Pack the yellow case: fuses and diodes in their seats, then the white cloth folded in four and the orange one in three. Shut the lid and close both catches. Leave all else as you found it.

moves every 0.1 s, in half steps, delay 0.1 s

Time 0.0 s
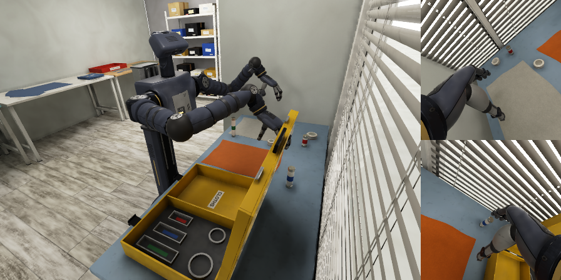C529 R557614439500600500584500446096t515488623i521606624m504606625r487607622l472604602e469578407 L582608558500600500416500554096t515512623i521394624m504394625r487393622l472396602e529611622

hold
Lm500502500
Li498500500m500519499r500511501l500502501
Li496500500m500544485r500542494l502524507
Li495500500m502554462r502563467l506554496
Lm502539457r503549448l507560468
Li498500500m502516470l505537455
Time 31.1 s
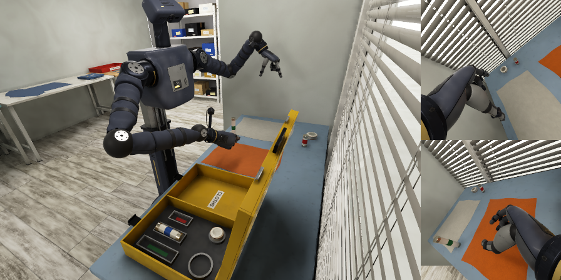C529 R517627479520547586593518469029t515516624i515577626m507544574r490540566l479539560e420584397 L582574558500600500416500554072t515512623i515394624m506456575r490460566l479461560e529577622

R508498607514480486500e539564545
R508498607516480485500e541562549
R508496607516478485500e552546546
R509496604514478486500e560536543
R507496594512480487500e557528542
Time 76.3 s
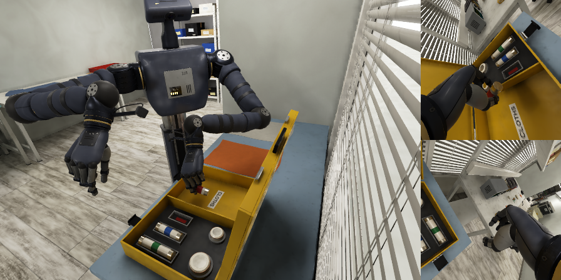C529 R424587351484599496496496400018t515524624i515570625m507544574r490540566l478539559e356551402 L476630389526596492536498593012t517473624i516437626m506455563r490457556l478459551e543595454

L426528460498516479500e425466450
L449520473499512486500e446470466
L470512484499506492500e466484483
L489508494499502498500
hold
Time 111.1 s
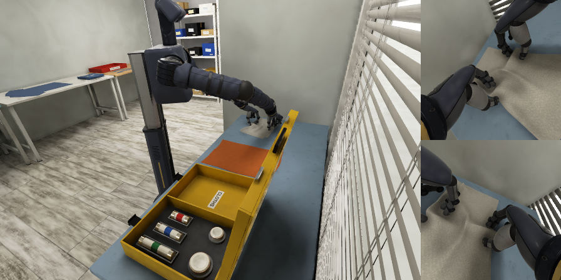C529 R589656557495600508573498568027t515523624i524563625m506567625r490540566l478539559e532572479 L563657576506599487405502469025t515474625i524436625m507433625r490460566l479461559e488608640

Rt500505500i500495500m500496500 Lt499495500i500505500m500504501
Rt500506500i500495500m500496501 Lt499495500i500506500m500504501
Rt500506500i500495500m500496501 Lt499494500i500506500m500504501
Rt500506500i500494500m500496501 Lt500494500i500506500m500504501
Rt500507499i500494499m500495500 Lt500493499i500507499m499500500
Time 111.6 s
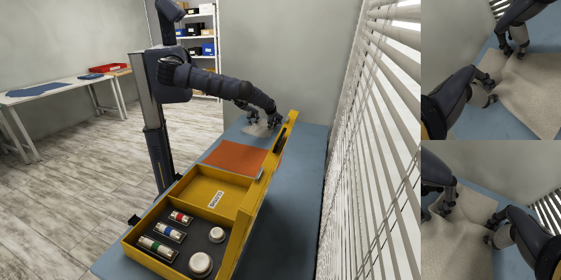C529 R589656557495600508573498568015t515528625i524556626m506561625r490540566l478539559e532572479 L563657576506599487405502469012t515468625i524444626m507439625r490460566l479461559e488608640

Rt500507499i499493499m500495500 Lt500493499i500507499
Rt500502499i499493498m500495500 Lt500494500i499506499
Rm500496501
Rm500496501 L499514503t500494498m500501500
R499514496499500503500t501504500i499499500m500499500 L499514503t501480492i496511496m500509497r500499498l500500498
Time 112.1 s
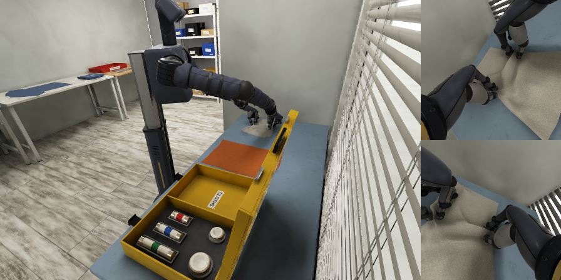C529 R589656557496600508573498568006t514530624i524549625m507553625r490540566l478539559e532572480 L563657576506599487405502469003t515462625i524450626m506439625r490460566l479461559e488608640

Rt502518495i497494498m499495497r500500498l501501499 L499512503t503468485i494516493m499514494r500500497
Rt504531488i495487494m499489493r500500497l501500497 Lt504463481i493519491m499515493r500500497l501500497
Rt505537483i494482491m498485491r500500497l501500497 Li493518491r500500497
Rt505535484m498486492r500500497 Lr500500497l501499498
Rm497487493r500500497l500500498 Lr500500497l501499498
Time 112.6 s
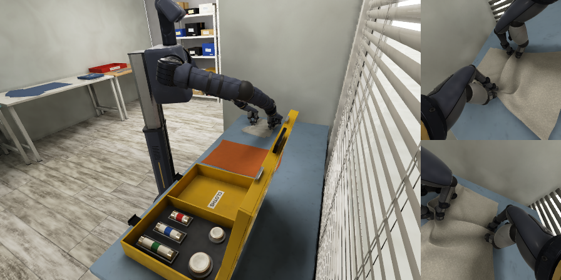C529 R589656557495600508573498568001t513534624i520550625m508550623r490540563l479539557e532572480 L563657576506599487405502469000t515461625i525451625m505444623r490460562l479461556e488608640

Rr500500497l500500498 Lr500500497l500500498
Rm499486493r500500497l500501498 Ll500500498
Rr500501497l501501498 Lr500499497l500500498
R503502501t505531486i494485492m500488493l500500499 Ll500499498
Rt503516494i498499498m500501498r500500502l501500501
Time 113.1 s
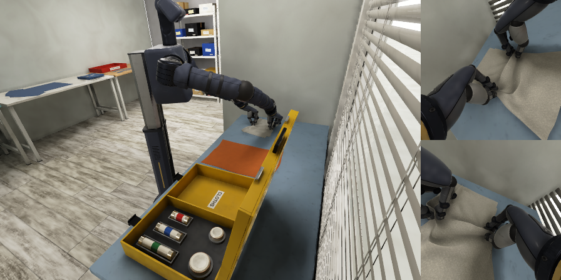C529 R589656557495600508573498568000t514534624i524549625m506550624r490541559l479540553e532572480 L563657576506599487405501469000t515461625i525450626m505444623r490460558l479460553e488608640

Rt501494500i500518501m501517501l501498503 Lr499499499l500499499
Rt500482501i500523501m502521502r500499506l500499505 Ll500499499
Rt500478502i500524500m501523502 Lr500499499
Rt500486501i498518499m501519501r499500504l500500503 Lr500498499
Rt500493500i499509499m501515500
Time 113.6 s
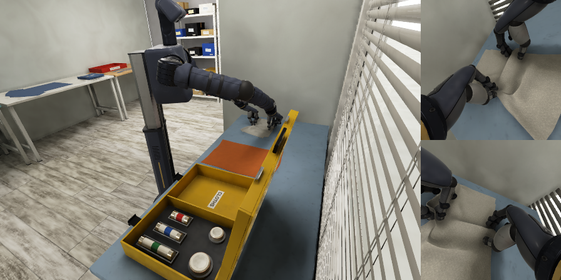C529 R589656557495600508573499568035t515521624i525571626m506570625r491540564l479539558e532572480 L563657576506599487405501469000t515461625i525450626m505444623r490458556l478458551e488608640

Ri500501500m500510500
Rm500505500r500500501l500501501
Rt500501500i500501500m500506500
Rt501510499i500498500m500497500r500500499l500501499
Rt501520497i499493499m499490499r500500497l500500497
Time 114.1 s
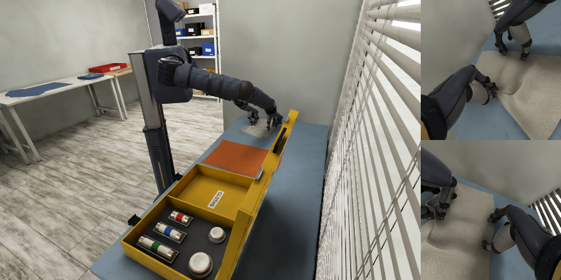C529 R589656557495600508573499568051t515516624i524579625m507586625r490540566l479539560e532572480 L563657576506599487405501469000t515461625i525450626m505444623r490457556l478458551e488608640

Rt502530492i499487498m499483497
Rt502524493i499487498m499486498r500500497l501501497
R502504499t501509498i500493499r500500497
R502506499t499496503i500498500m500498501l501501498
R499508498t499492504i500500501m500501502r500500497l500500498
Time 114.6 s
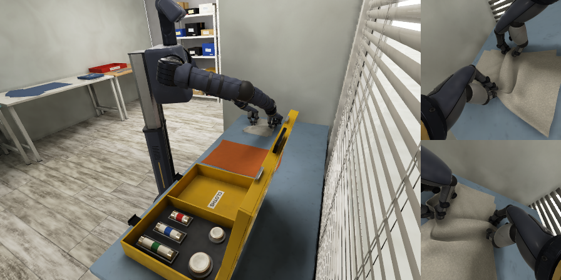C529 R589657557495600508573499568008t517544619i523565623m506568622r490540562l479540555e532572480 L563657576506599487405501469000t515461625i525450626m505444623r490457556l478458551e488608640

Rt499493503i500501501l500500498
Rt499495502r500501497l500500498
Rt499496502m501502502r500501499l500501499
Rt500496502i501502501r500502500
Rt500496501r500501502l501500502
Ri500501501m500502501r500500503l501499503
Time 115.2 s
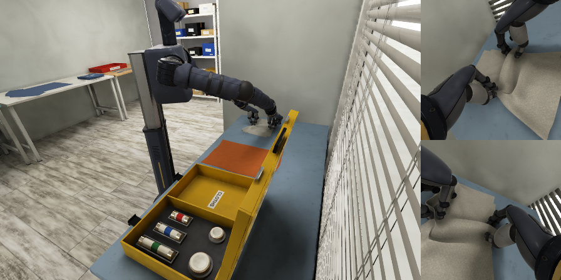C529 R589657556495600508573498568016t516536623i523566625m506568624r490541559l478541553e532572479 L563657576506599487405501469000t515461625i525450626m505444623r490457556l478458551e488608640

R500508500r500499503
Rt499497501r500499503l500499502
Rl500499502
R499504498r500500502
R499494498l500500501
R500488500t500498501l500500501
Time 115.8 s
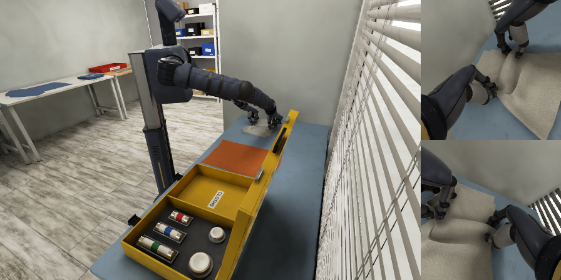C529 R589656556495600508573498568019t515533624i523567625m506569624r490540564l479539557e532572479 L563657576506599487405501469000t515461625i525450626m505444623r490457556l478458551e488608640

R498488507
R497494508t500489500i501505500m500502500r500500502l500500502
Rt500485500i501510500m500507500
hold
R503500501i500505500
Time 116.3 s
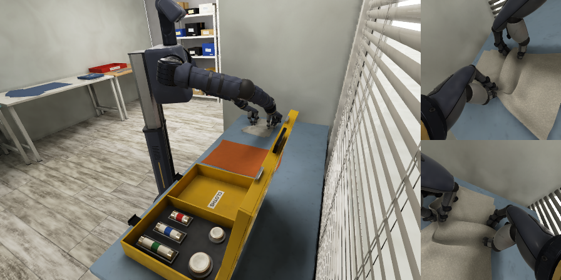C529 R588654557495600508573499568038t515521624i524574625m506574625r490540566l478539559e533570479 L563657576506599487405501469000t515461625i525450626m505444623r490457556l478458551e488608640

hold
R501502502
R500508500
R500512500
R502514499
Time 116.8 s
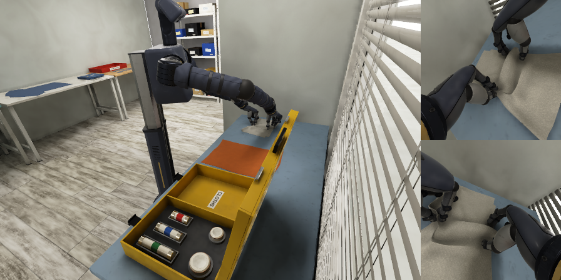C529 R588655557495600508573499568045t515517624i524577625m506577625r490540566l478539560e532571479 L563657576506599487405501469000t515461625i525450626m505444623r490457556l478458551e488608640

R503514501
R501512502
R500512500m500501501
hold
hold
Rt500505500i500495500m500496501
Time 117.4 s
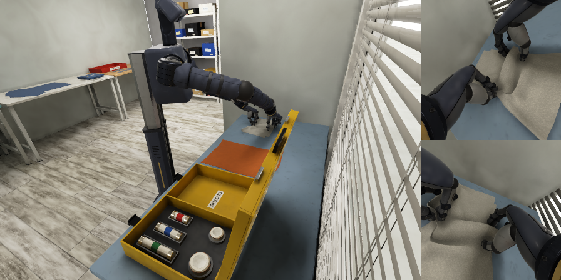C529 R589656557495600508573499568045t515516624i524577625m506576625r490540566l478539560e532572480 L563657576506599487405501469000t515461625i525450626m505444623r490457556l478458551e488608640

hold
Rt500505500i500495500m500496500
Rt500504500i500495500m500495500
Rt500504500i500495500
Rt500504500i500495500m500496500
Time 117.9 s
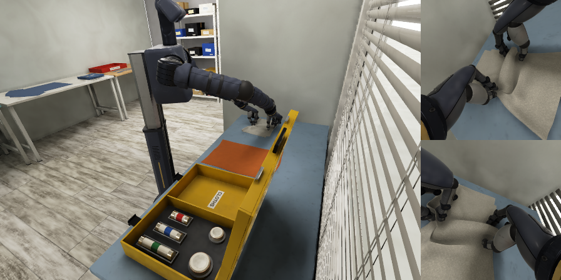C529 R589656557495600508573498568035t515519624i524569625m506570625r490540566l478539560e532572480 L563657576506599487405501469000t515461625i525450626m505444623r490457556l478458551e488608640

R500514500t500505500i500495500m500496501
Rt500505500i500495500m500496501
Rt500505500i500495500m500496501
Rt500506500i500495500m500495500
Rt500506500i500494500m500495500
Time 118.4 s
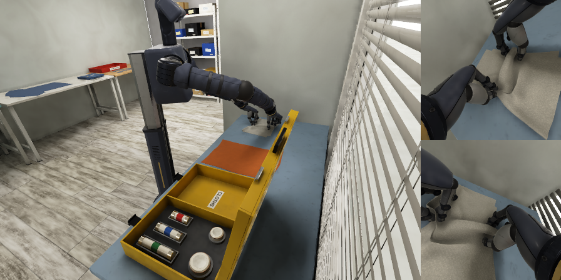C529 R589656558495600508573498568024t515523625i524561626m506563625r490540566l478539560e532572480 L563657576506599487405501469000t515461625i525450626m505444623r490457556l478458551e488608640

Rt500506500i500494500m500495500
R499512498t500507500i500494500m500496501
Rt500507500i500494500m500496501
R499514498t500508499i500493499m500495500
Rt500508499i499493498m500495500
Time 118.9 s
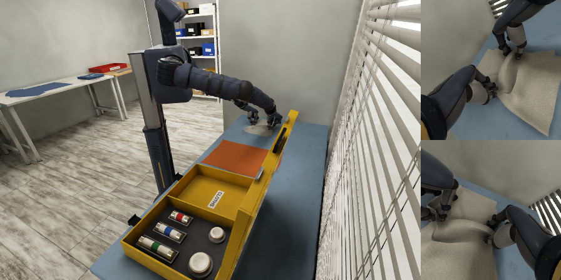C529 R589656558495600508573498568011t515529625i525553626m506556625r490540566l478539560e532572480 L563657576506599487405501469000t515461625i525450626m505444623r490457556l478458551e488608640

Rt500504499m500495500
Ri499497499m500495500
Ri499499500m500494500
R499514496t500508498i499498499m500498499
Rt502523493i497491496m499493495r500500498l501500498
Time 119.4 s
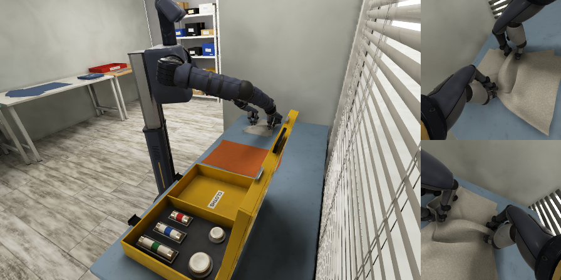C529 R589656558495600508573498568006t515529625i524550626m507549626r490540566l478539560e532572480 L563657576506599487405501469000t515461625i525450626m505444623r490457556l478458551e488608640

Rt504535487i495485494m498487492r500500497
R499512498t505538483i495484492m498485491l501500497
Rt505536483i494485493r500500497
Rt505537483m498483491r500500497l500500498
Ri495484492r500500497l500500498
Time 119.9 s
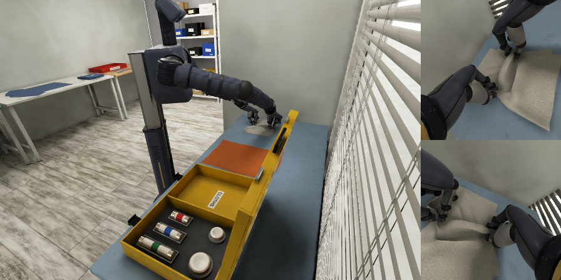C529 R589656558495600508573498568001t514533624i523548625m506550625r490540562l479539556e532572480 L563657576506599487405501469000t515461625i525450626m505444623r490457556l478458551e488608640

Rr500500497l500501498
R499510496t505536484m498484491l501501498 L499508503t504466483m500511495
R499504496t505535485i496485493r500501497l500501498 L500500504t504467483i493518491
R499490496t505534485m498485491l500501498 L500486504t504468484i493517492
R499468496t505533486 L501462504t504469485m500510495
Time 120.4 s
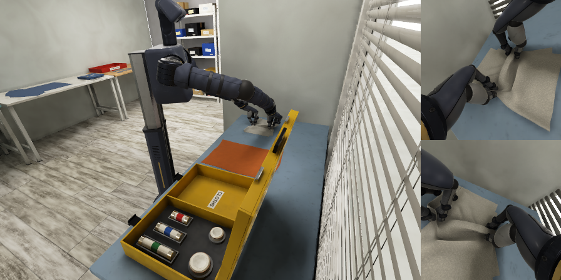C529 R589656558495600508573499568001t514533625i523548625m506550625r491541558l479541553e532572480 L563656576505599487405501469000t515461625i525450626m506444623r490457556l478458551e488608640

R499442496500502500500m498485492r499501499l500501498 L501438502
R499420496500504500500i496486493 L501418502500504500500i492516493
R496406495500506500500t505533486r499501499 L503406501500508500500e526468518
R495398493500508500500r500501499 L505398502500510500500t503470486m498510496e531462518
R493396488501508502500t504532487i495487494 L507394502498510501500e533464513
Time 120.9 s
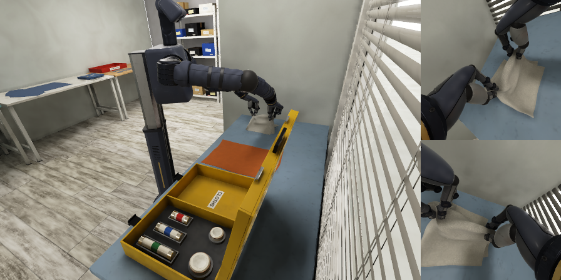C529 R588637556495600508575498566001t514533625i524547625m507550626r490542556l478542551e534560474 L563637577505599487404501472000t515461625i526451625m507444623r490457556l478458551e491603643

R489396478501504504500 L511396496498510501500e536466505
R484400465505500507500t504533486 L515402490498512501500m500510495e542466498
R479406452507496508500 L521406483496512501500
R477412447508494510500 L522412480494512500500
R480422450507492508500 L522420480494512500500
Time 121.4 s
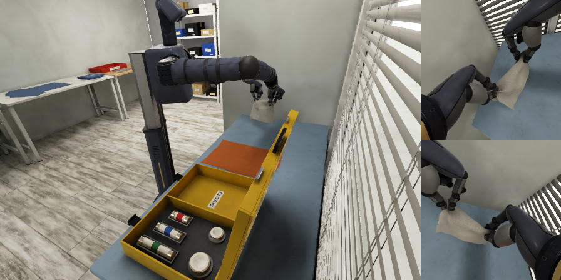C529 R584611548491599512576499565000t514533625i525546624m507550626r490543556l478542551e533544460 L567610574503599484402500482000t515461625i526451625m506444624r490457556l478458551e502594643

R482436460505492507500 L518436484496508500500
R487456473502494506500 L513456490498506501500
R493476483502498506500 L507476495498504501500
R499490492
L501498502i493514493
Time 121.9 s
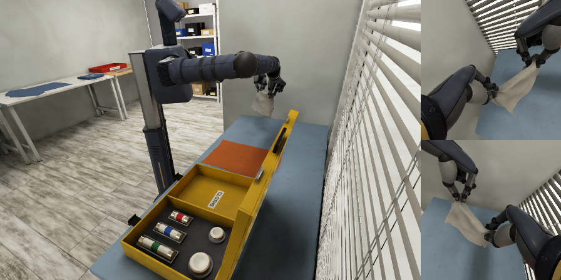C529 R581598540486598515574500568000t514533625i525546624m507550626r490543556l478542551e528539449 L571598571502598480401500489000t515460624i526452625m506444624r490457556l478458551e509589640

R500500500
hold
Li494515493
hold
Li494516493
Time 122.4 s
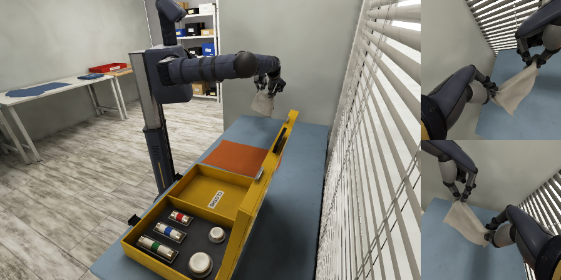C529 R580598540486598515574500567000t514533625i525546624m507550626r490543556l478542551e528539449 L571597571502598480401500489000t513458624i525451625m506444624r490457556l478458551e509589640

B500500498
B500500492
B500500483
B500500474
L500500496 B500500467
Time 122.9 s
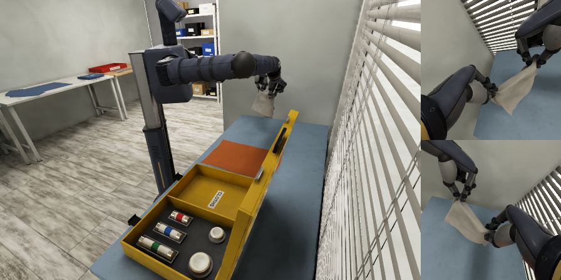C529 R580598536486598515576500565000t514533625i525546624m507550626r490543556l478542551e526539447 L572598567501598480400500492000t513458624i524451625m506444624r490457556l478458551e512589638

R500500494 B500500459
B500500452
B500500445
R499498498 B500500440
B500500434
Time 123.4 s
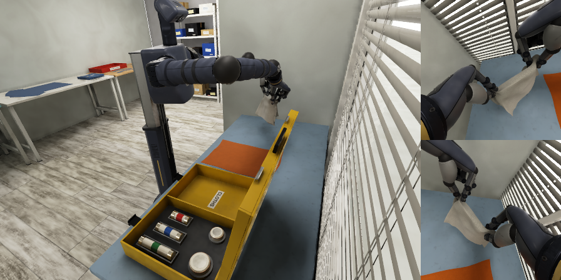C529 R578598511489598518586500551000t514533625i525546624m507550626r490543556l478542551e510540433 L575598543498598480400500509000t513458624i524451625m506444624r490457556l478458551e526589625

R499498496 L499500498 B500500429
B500500424
B500500421
B501500418
B501500416
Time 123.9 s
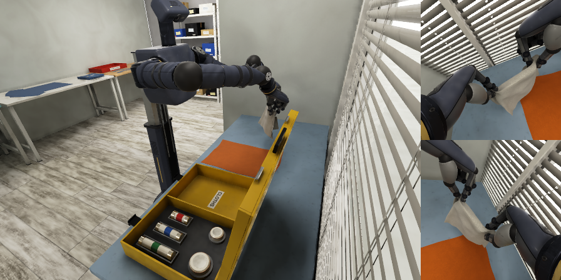C529 R565598473494598520597500526000t514533625i525546624m507550626r490543556l478542551e479540417 L571598505493598482407500536000t512458624i524452625m506444624r490457556l478458551e546589598

B500500415
B500500416
B500500416
B500500417
B500500419
